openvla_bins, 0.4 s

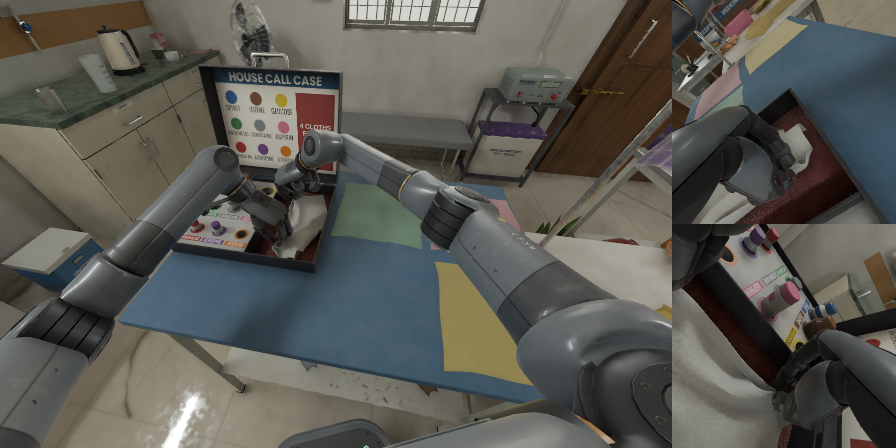R -129 -86 757, 5 48 87, -99 -11 12, 0, tips 18 42 121, 24 57 124, 6 54 122, -14 43 56. L -156 40 636, 0 70 71, -99 -12 11, 0, tips 16 -41 122, 24 -58 124, 6 -55 123, -14 -43 56. Base. Head -11 46. Camera 521, 0 -70 -72

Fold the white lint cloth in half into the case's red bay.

140 107 103 124 127 129 0 128 128 128 128 128 128 128 128 128 128 128 128 140 107 103 128 128 128 0 128 128 128 128 128 128 128 128 128 128 128 128 128 128 128 128 128
